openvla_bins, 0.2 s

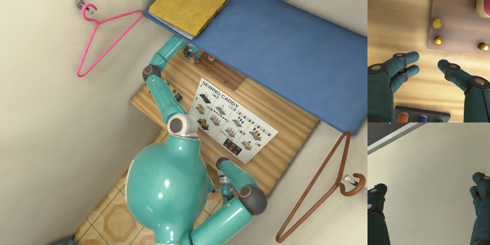R 212 429 856, 6 96 -29, 47 23 85, 126, tips 0 -75 146, 12 74 147, -12 74 147. L 55 -402 1175, 13 30 95, 79 55 -28, 28, tips 0 23 146, 12 -22 147, -12 -22 147. Base. Camera 1073, -13 -29 -95

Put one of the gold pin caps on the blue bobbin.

128 128 128 128 128 128 255 128 128 128 128 128 128 128 128 128 151 114 136 128 131 134 58 128 128 128 128 128 128 128 128 128 128 128 128
